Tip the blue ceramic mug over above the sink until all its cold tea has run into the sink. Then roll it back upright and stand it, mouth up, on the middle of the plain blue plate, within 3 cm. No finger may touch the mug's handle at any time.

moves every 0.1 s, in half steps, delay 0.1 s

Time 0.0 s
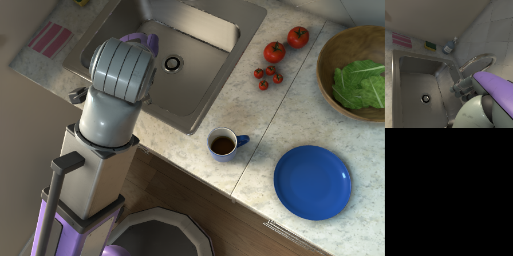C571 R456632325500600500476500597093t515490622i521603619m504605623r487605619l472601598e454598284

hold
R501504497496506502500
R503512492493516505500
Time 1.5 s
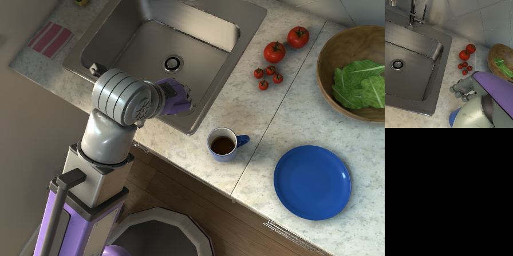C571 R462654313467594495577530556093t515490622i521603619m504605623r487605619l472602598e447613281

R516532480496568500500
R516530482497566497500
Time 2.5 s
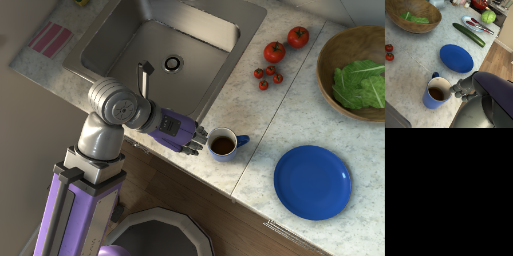C571 R471667307492597525588519457093t515490622i521603619m504605623r487605619l472602598e439626284

R517524493508562473500
R515524494509560470500
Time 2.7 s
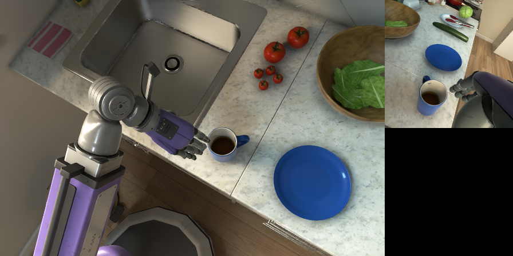C571 R474671307510596528575511435093t515490622i521603619m504605623r487605619l472602598e436632288

R515526494510558468500
R515526494512556462500
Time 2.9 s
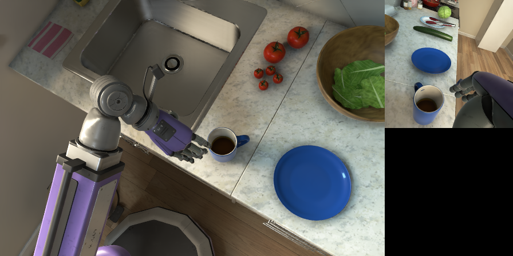C571 R475672306521594528565507425093t515490622i521603619m504605623r487605619l472602598e435634290

R515526494512554460500
R515524494513550460500
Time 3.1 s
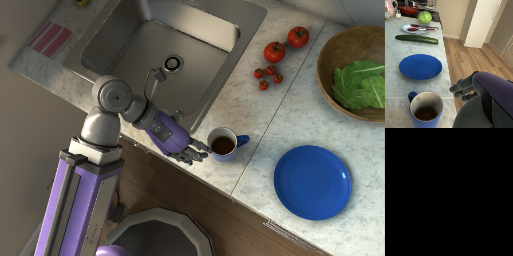C571 R477675305538589526551503414093t515490622i521603619m504605623r487605619l472602598e433639293

R513520495511540465500
R510514494507530471500
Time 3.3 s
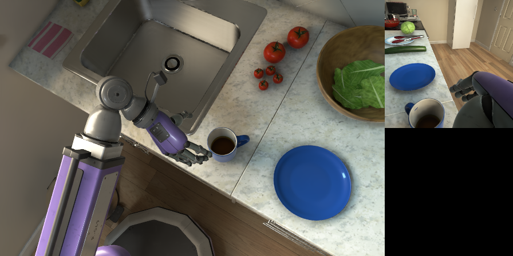C571 R480677304557580521533501406093t515490622i521603619m504605623r487605619l472602598e431647297

R505508496505518481500
R502504499
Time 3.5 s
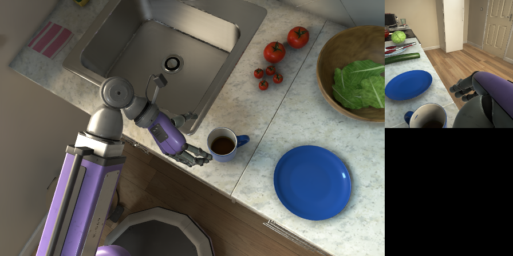C571 R481678304563576518527500404093t515490622i521603619m504605623r487605619l472602598e431649298

hold
hold
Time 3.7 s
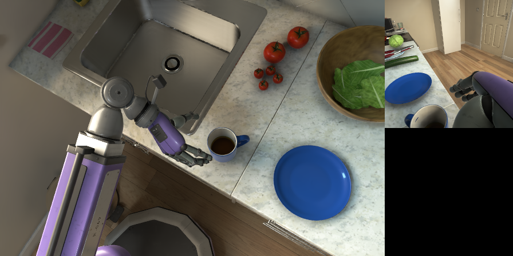C571 R481678304565574517526500403093t515490622i521603619m504605623r487605619l472602598e430650299

R502500499
R507512497500502500500
R516526496500502496500
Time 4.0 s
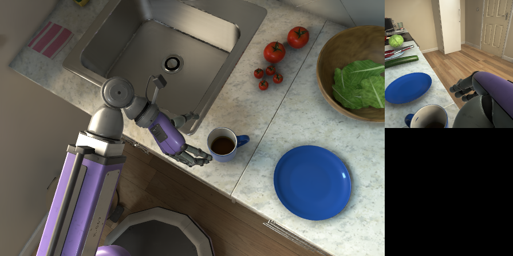C571 R481678304565574517526500403093t515490622i521603619m504605623r487605619l472602598e431651299

R526546495504506488500
R533560497505508481500
